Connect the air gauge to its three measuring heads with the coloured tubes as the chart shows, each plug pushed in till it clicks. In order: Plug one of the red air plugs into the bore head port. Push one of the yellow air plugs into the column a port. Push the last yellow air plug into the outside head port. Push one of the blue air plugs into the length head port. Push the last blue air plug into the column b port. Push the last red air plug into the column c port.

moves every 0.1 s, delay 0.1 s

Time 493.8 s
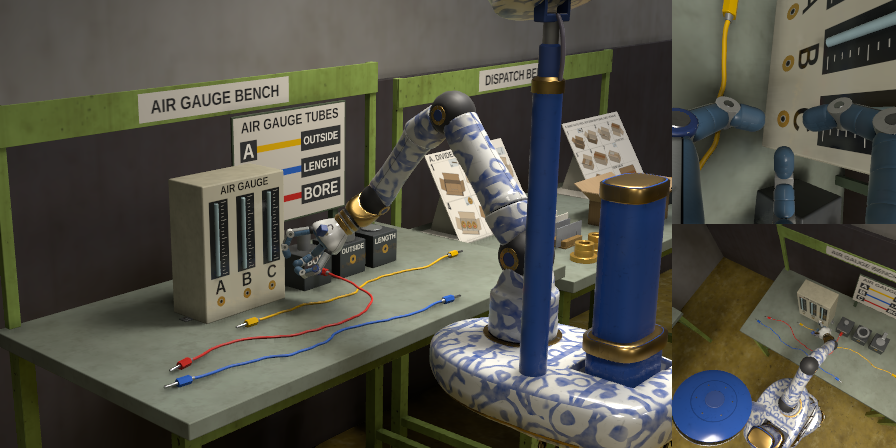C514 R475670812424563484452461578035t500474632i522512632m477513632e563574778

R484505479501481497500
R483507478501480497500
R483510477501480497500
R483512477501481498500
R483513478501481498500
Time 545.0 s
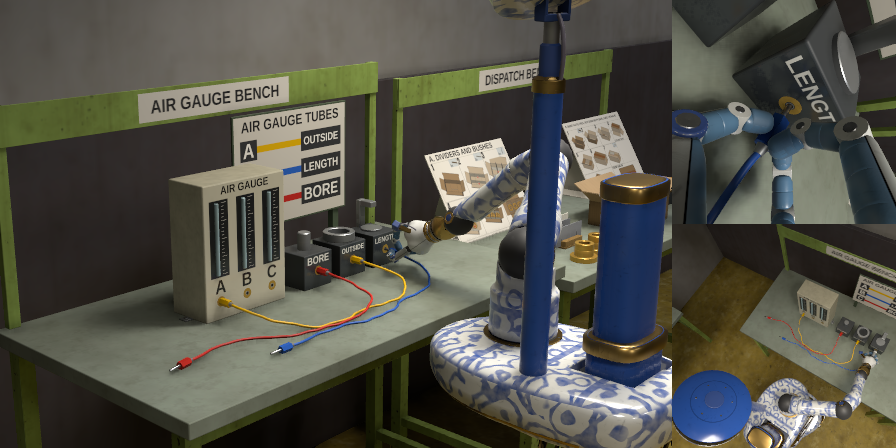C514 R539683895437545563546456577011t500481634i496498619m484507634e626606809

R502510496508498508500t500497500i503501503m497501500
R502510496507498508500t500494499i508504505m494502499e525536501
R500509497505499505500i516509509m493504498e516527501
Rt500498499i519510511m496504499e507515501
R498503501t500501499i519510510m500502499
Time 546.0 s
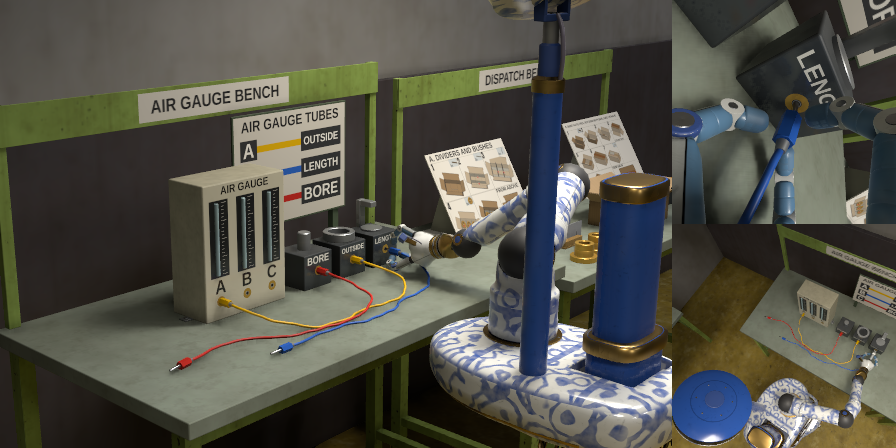C514 R540685893432530567550452572030t500478633i522512633m481511633e635619810

R501498501499498499500i495497500m505497500
R500498501499498499500t500503500i495498500m505497500
R500499500t500503500i495497500m505497500
R500499500499499499500t500503500i495497500m505497500
R500499500i495497500m500500499
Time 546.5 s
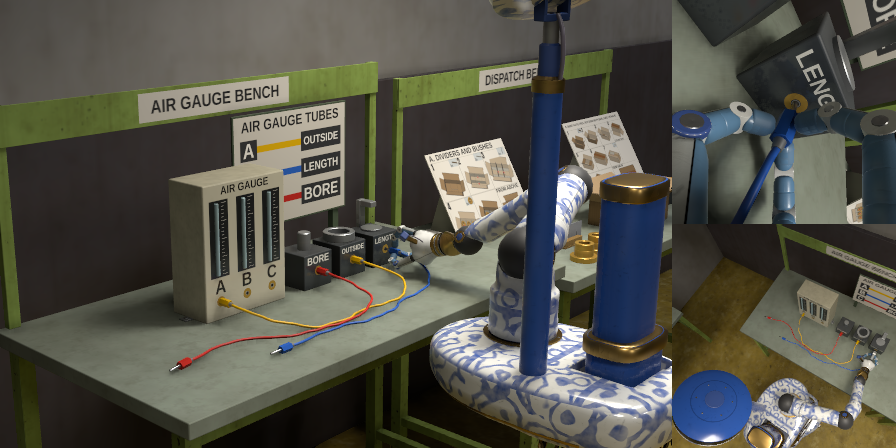C514 R540685894430532564547453575016t500484633i514508633m487508633e637619809

Rt500499499i495497499
Rt500508494i490494492m512494491
Rt500514490i483490485m520489484
R499500501499500499500t500516489i481489482m522488482
R498499501499501499500t500516488i479488480m522487481
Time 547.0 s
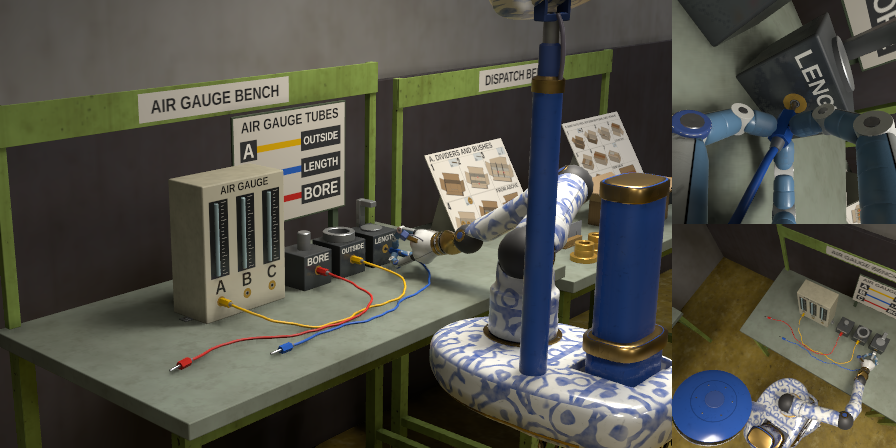C514 R540685894430532564546453575012t500485632i512507633m488507632e636619809

R496499502498501498500t500518487i477487477m524486478
R493500505t500519486i475486474m525485476
R491501508t500519486
R489502509
R489501509
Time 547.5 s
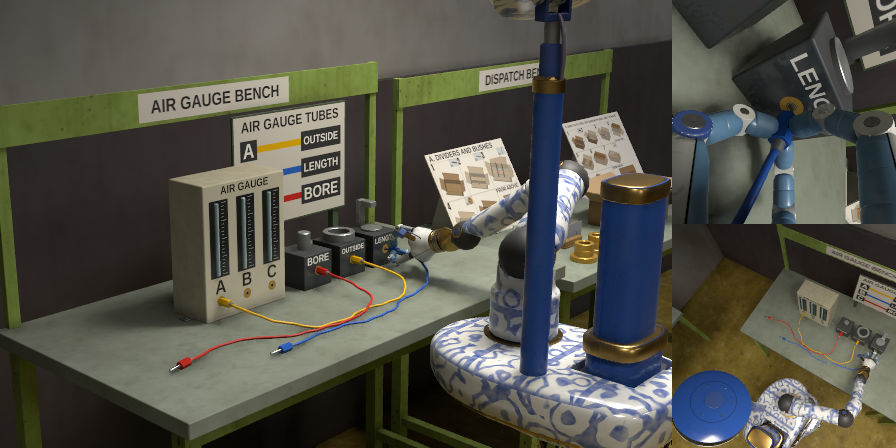C514 R538684895431535564546453575012t500486631i512507631m488506631e633618810

R488500510
R487500511
R489500509
R492500505
Ri476486477m526486475
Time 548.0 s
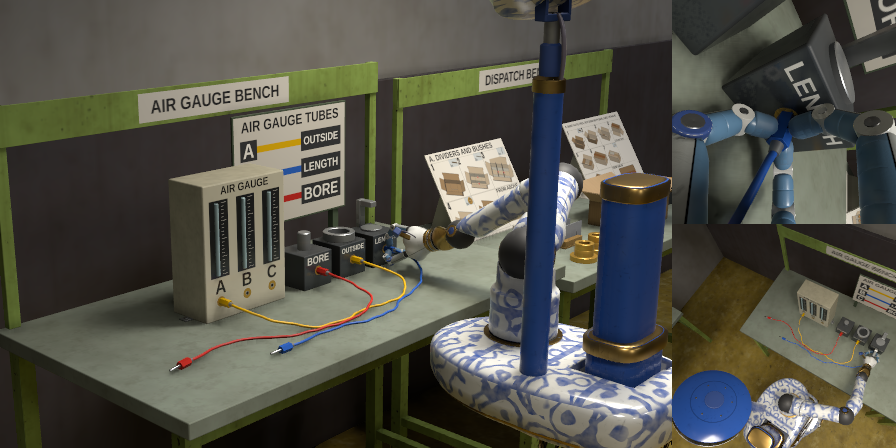C514 R536684898431535564546453575012t500486631i512506631m488506631e631619812

R495500503
R498500500
R500500498
R500500497
R500500497
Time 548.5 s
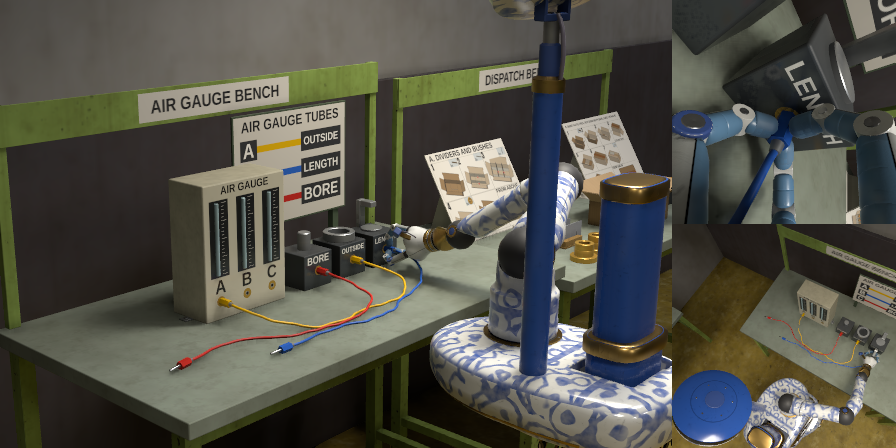C514 R536684898431534564546453575012t500486632i512507632m488506632e632618811

R500500498
Rt500519485i475485475
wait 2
Rt500510493i485492489m515491489
Rt500500499i499500500m501500500
Rt500499500i501500500m500500501
R501500498t500499500i501501500m499500500
R502499497t500498499i502501499m499500499
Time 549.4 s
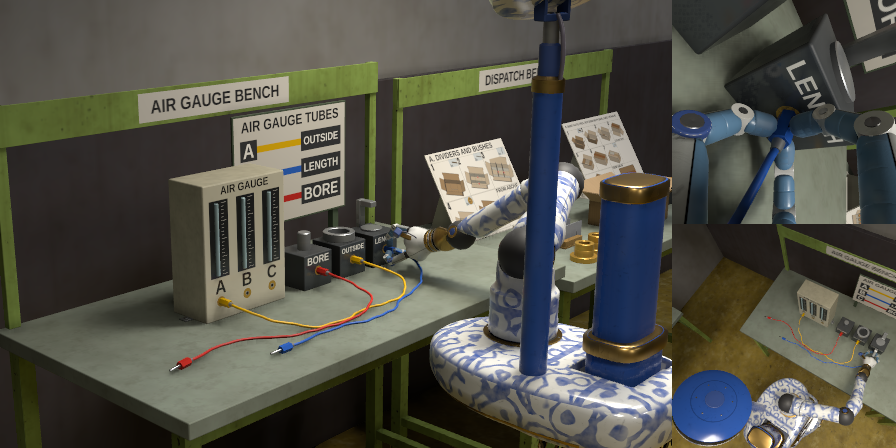C514 R537684897431535564546453575014t500484632i512507632m487508633e632618811

R502498497t500497500i503502500m499500499
R503497496t500490501i508504500m493504499
R505495495t500492501i508505501m491505499
R507490494t500494500m491506498
R507485492m496503500
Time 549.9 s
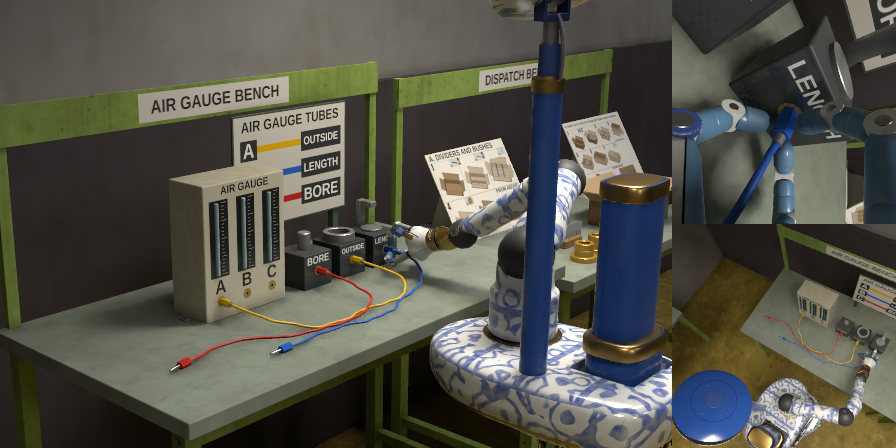C514 R538683895431535564546453575032t500475633i520512633m479512632e634615809

R501481486499498499500i502501500m500500501
R494477479499496499500
R486477468499491498500
R482481459498486497500
R481487454498483496500
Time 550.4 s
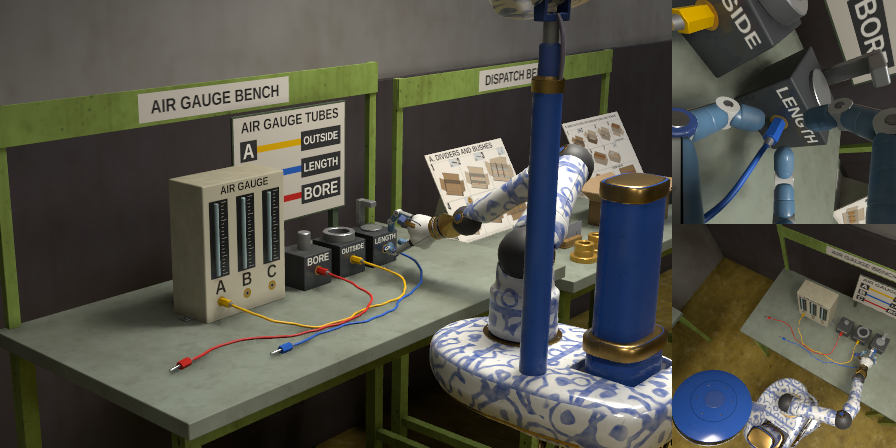C514 R536672883427538557538453580036t500474632i522513633m478513633e637605803

R480493453498481496500
R479498453498480496500
R479499453498481496500
R479499452498481496500
R478500451498480495500e506525505
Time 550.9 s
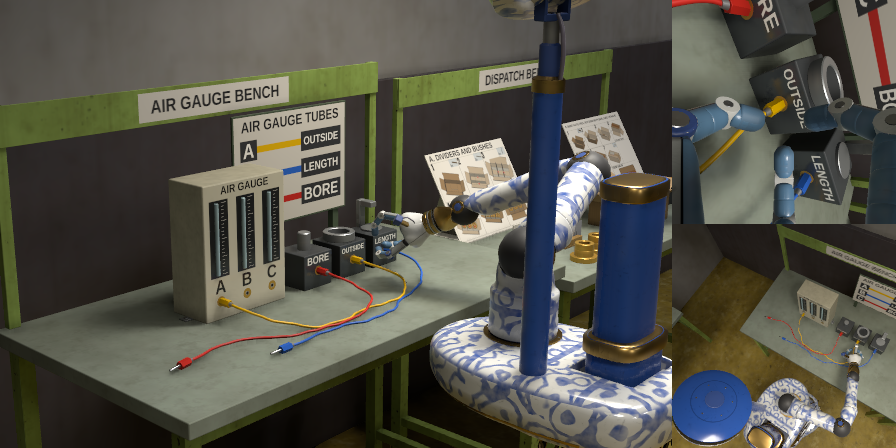C514 R525669858416545530507454589035t500474632i522513633m478513633e645612802

R478500451498480496500
R477500450499481496500
R477500450499482496500
R477499450499482495500
R478500450500482496500e484505511
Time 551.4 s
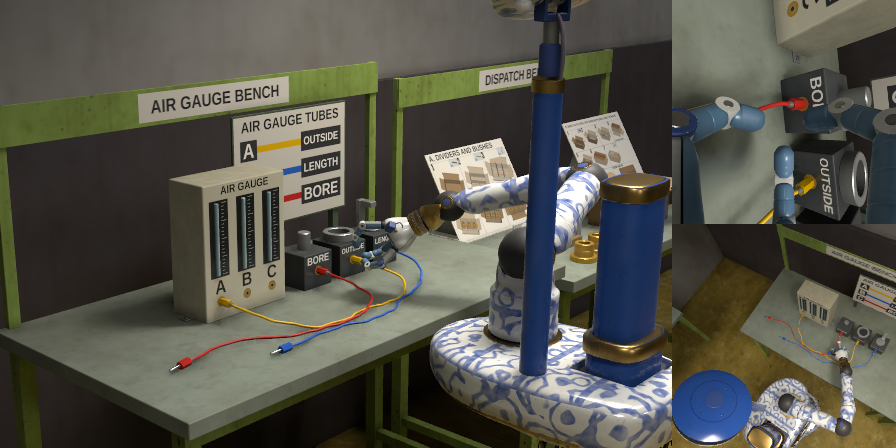C514 R514669831415552501475457586035t500474632i522513633m478513633e641616805

R478500450500482496500e481505512
R478501451500483496500e478501512
R477501451500483496500e472500513
R477503451501483496500e470500513
R478504451501484496500e467499512
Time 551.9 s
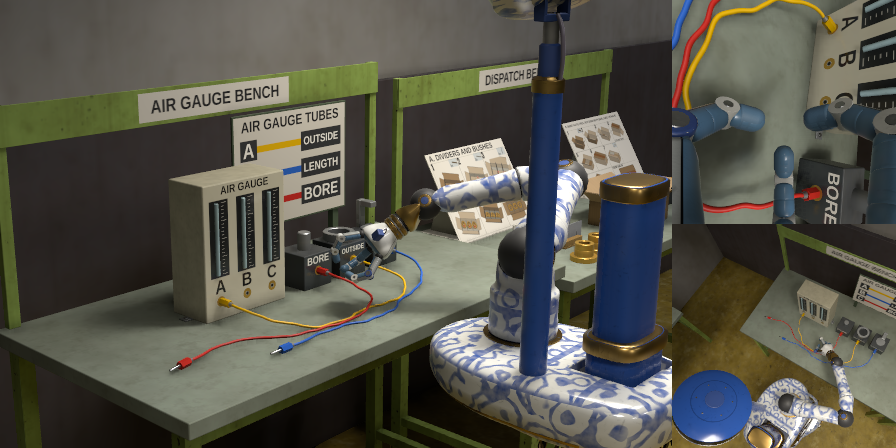C514 R502670804423559476446459573035t500474632i522513633m478513633e629616812

R478506451501484496500
R478507451501484496500
R478509452502484497500
R478510452502484497500e455502507
R478510452502485497500e452504505
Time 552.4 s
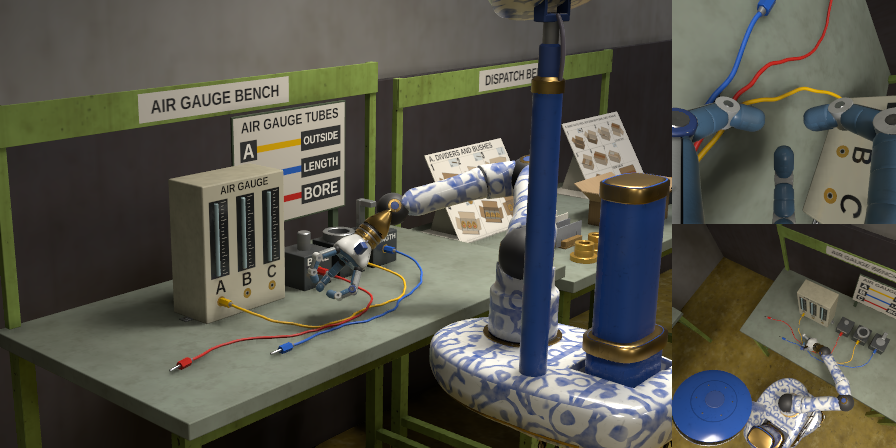C514 R491674778437565457425461553035t500474632i522513633m478513633e607615817

R479512452502486497500
R481513457502488497500
R484514464501490498500
R489511475501493499500
R493508484501496500500
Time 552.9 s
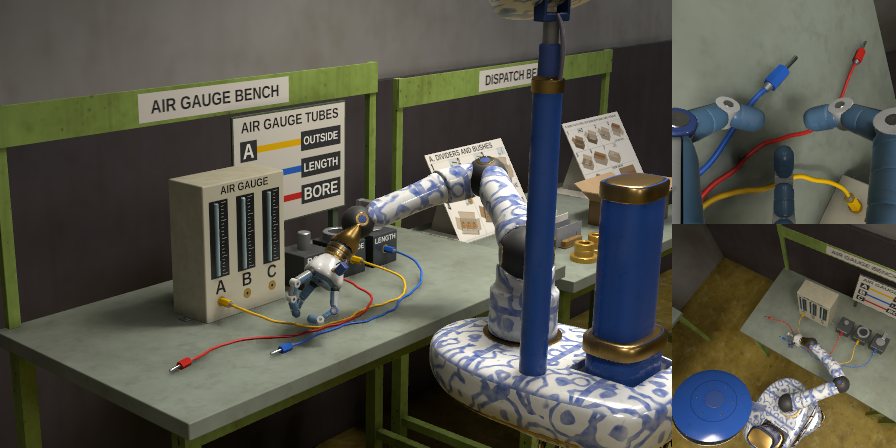C514 R481681755451569446413464534035t500474632i522513633m478513633e585617817

R497504492
hold
hold
hold
R497502494
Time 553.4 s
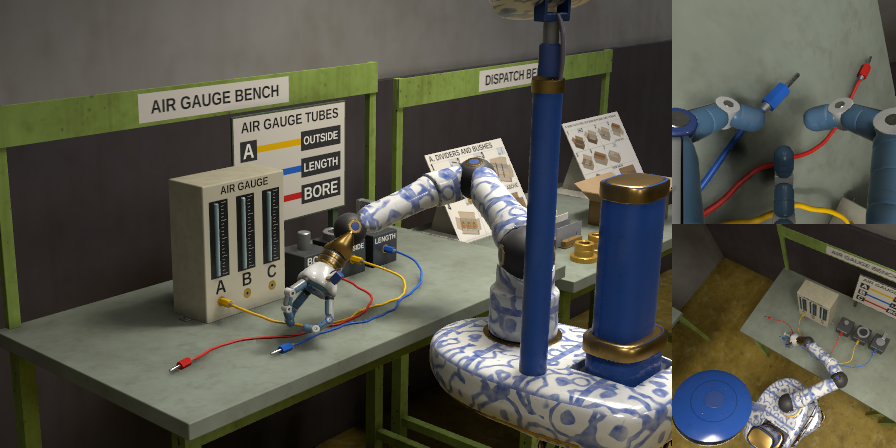C514 R480683752452569446412464531035t500474632i522513633m478513633e583617816

R494506488500499500500
R491512483e481504496
R491516483500499500500
R493515488
R497511494
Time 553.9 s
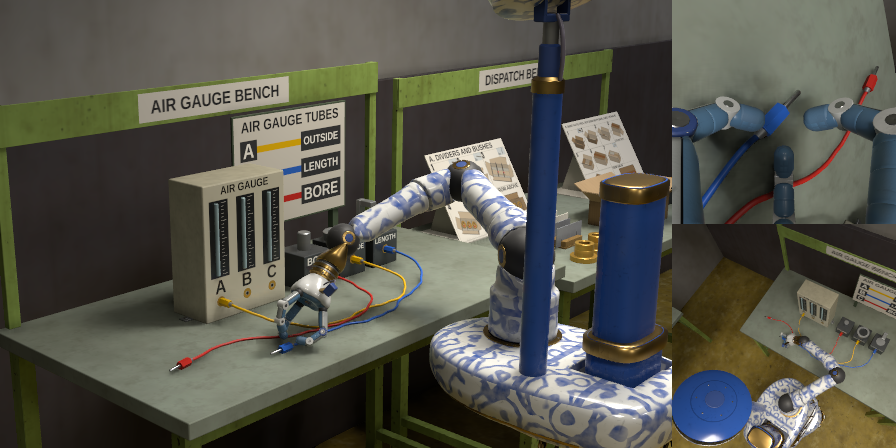C514 R476689745453569445412464530035t500474632i522513633m478513633e575618814

R499507498
R500504499
hold
hold
R500501501t500505501i496497500m505497500
R500502501
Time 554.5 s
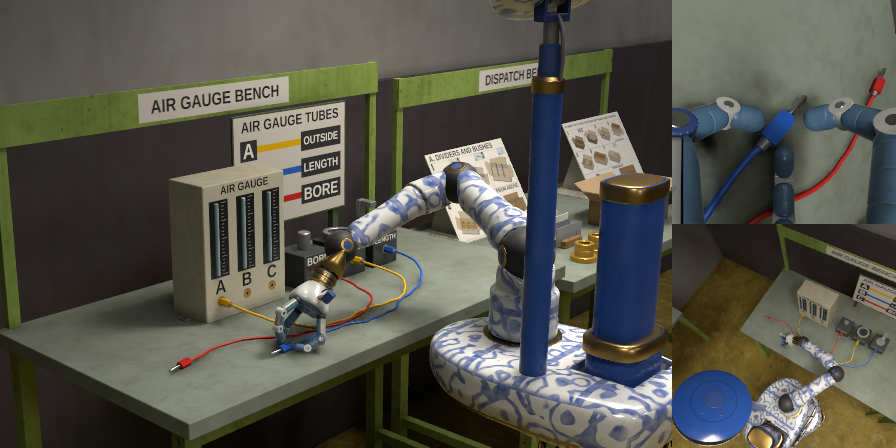C514 R476691744453569445412464530034t500475632i522513633m478512633e574619814

Rt500505500i496497500
R500502500t500504500i495498500m505497500
R499502500i495498500m505497500
R499502500t500503500i495498500m505497500
Rt500504500i495497500m505497500
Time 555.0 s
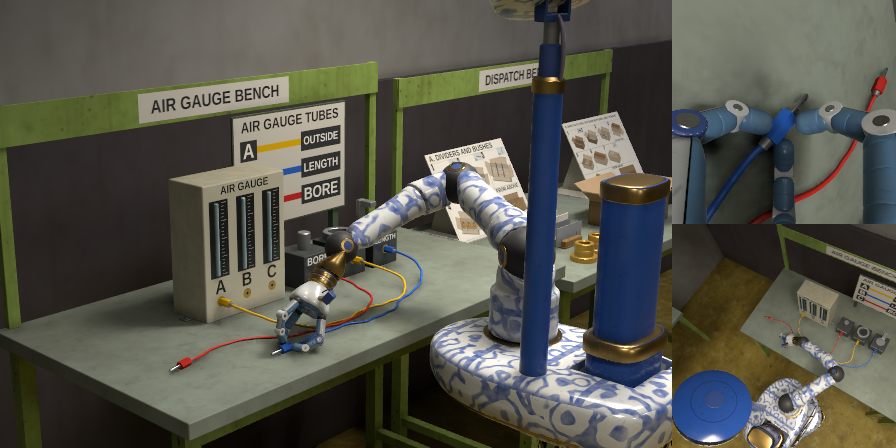C514 R476692744453569445411464530019t500481633i515509633m486508633e573619814

Rt500499500i495497500m501500500
Ri495497500m500500499
Rt500499499i495497499
Ri495497500
hold
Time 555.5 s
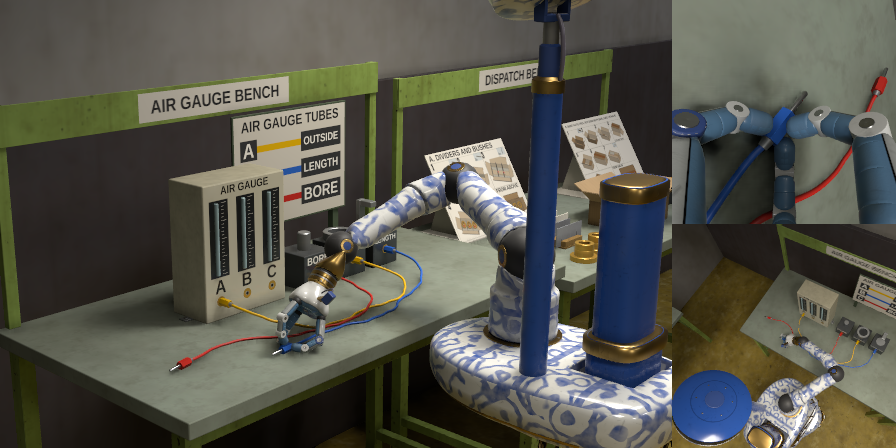C514 R476692744453569445412464530013t500481632i508505633m486508633e573619814

hold
Rt500503499i497498497m504497497
Rt500504498i496497496m505496496
hold
R500500500t500505498i495497497m506496496
R500496501m507495496
R500490501t500506497m507495495
R499480505500503500500t500505497i497499499
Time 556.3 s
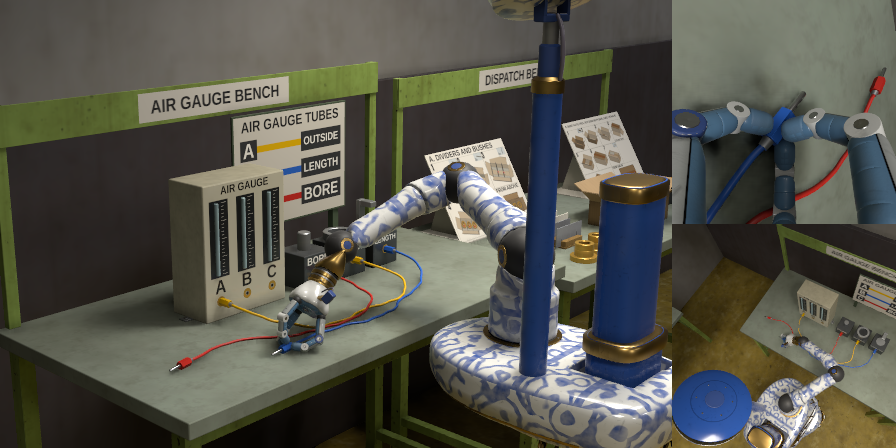C514 R476690745453569445412464530011t500482633i506503631m487508633e574618814

R498473509500508500500i498499499
R497474513499513501500
R497480516499517501500i498500500
R497486517499518501500
R497490515500519502500t500506496m507494494
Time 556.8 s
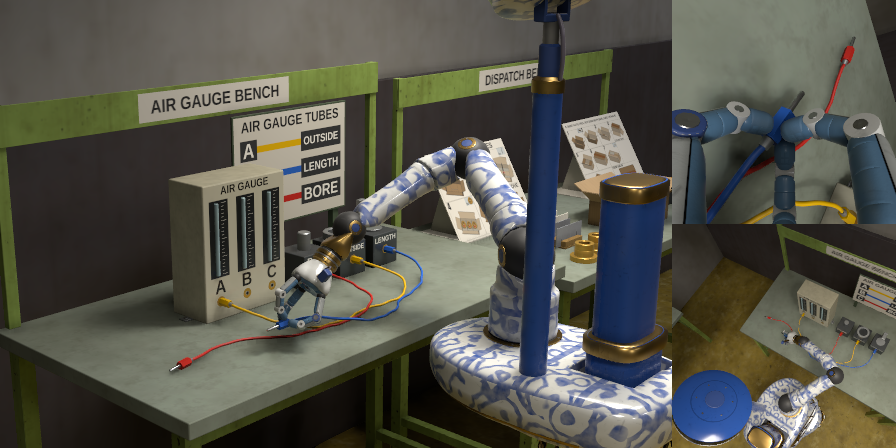C514 R474679752441568457422464550011t500482633i506503631m487509633e578599808

R496492515500519502500i497499498m508493493
R496492515499519501500t500507496i496498498m509493493
R496493517499519501500
R496494517500519502500e480459441
R495494517501519502500t500507495m509492492
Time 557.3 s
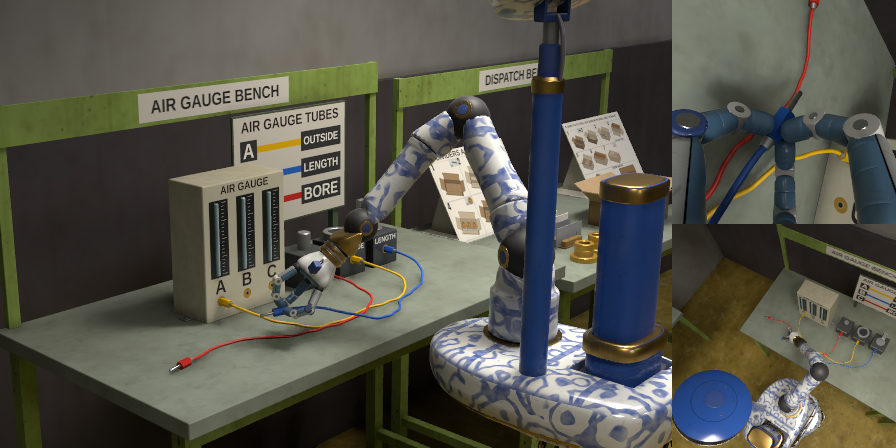C514 R472676761428566479444463574011t500482633i505503631m487509633e571573783

R495494518501520502500
R495496519501520502500
R496498518501520502500i497499499
R496499518500520501500
R495500518500520501500
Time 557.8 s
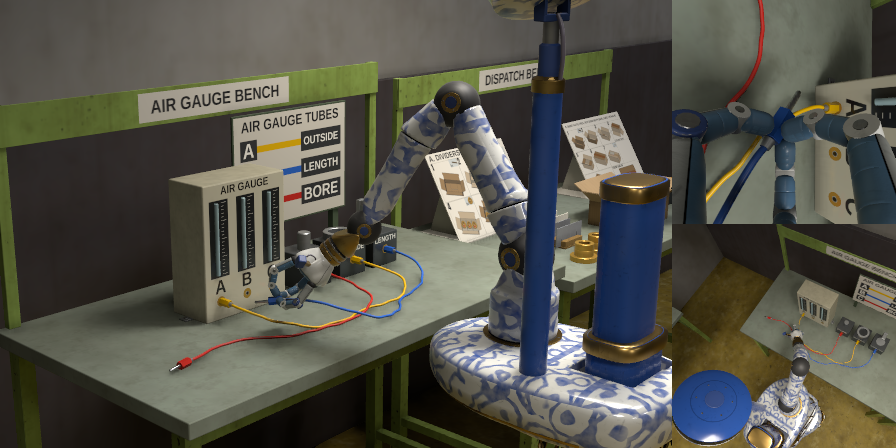C514 R469674771423564505475462589011t500482632i505504631m487509633e564566764

R495502518501519501500
R495504518501519501500
R495505518501519500500
R495506517500520500500
R495507517500520500500
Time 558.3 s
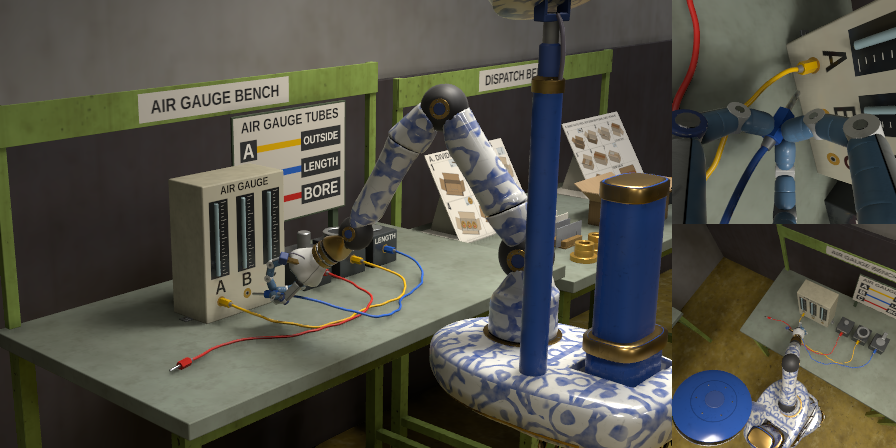C514 R466675782428562531507462592011t500482632i505504632m487509633e556567754

R495508518501520500500
R494510518501519500500
R493511518501518500500
R492513518501516500500
R491515517501512500500
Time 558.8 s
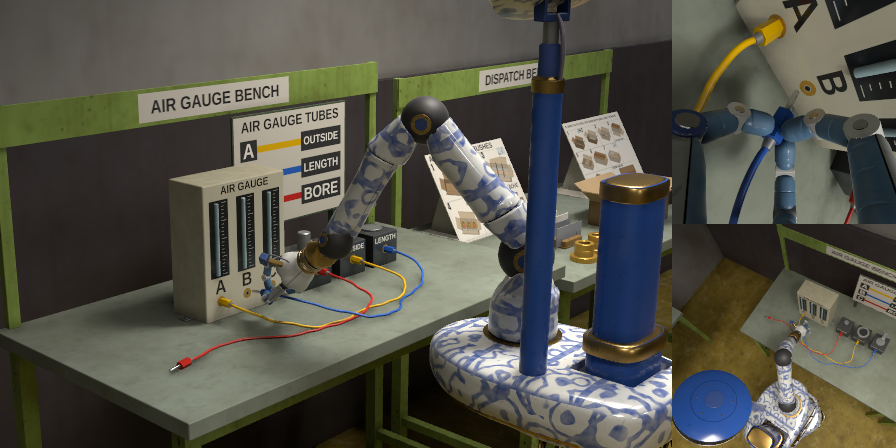C514 R463679793442560554537461584011t500482632i505504632m487509633e545574746

R491513512i498499499m509491491
R493508508500502500500
R496504504t500506496i499500500m507492492
Rt500505496m506493493
hold
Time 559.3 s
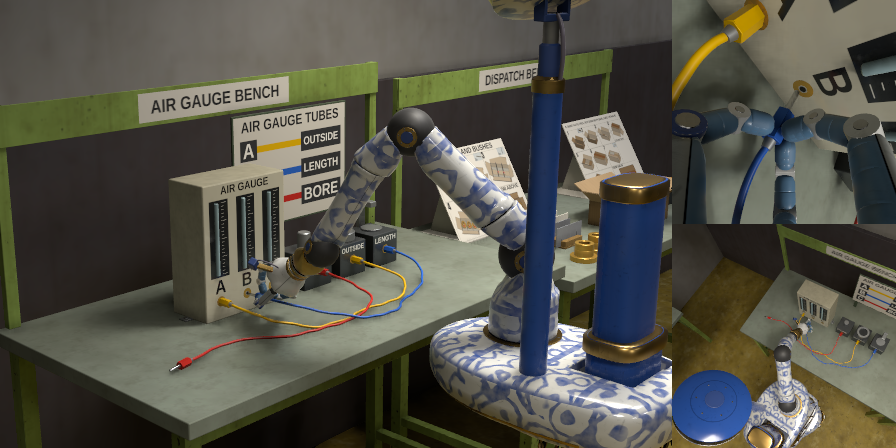C514 R460683798445560558542460582011t500482632i505504632m487509633e540578747

hold
Rm507492493
hold
R500500500501501500500
R500500501502502501500
R500501502503503503500
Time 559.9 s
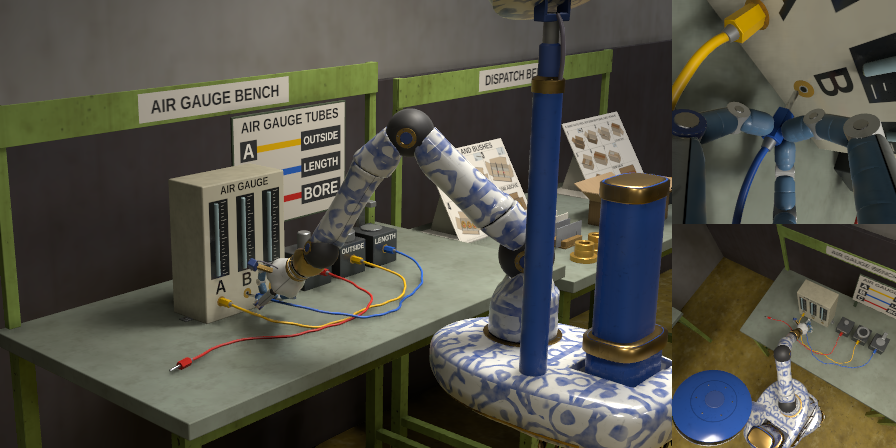C514 R460683798445559559543460580011t500482632i506504632m487509633e539578746

R500502502503503505500
R499502501503503504500
R499501501502502503500
R499500501
R499500501
